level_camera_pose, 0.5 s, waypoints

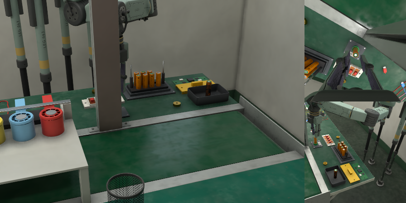R -119 530 1159, 0 100 0, -68 0 -74, 28. Camera 633, 0 45 89, 100 -1 0
R470633540500600500432500426028

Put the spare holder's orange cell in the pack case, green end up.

R471638539
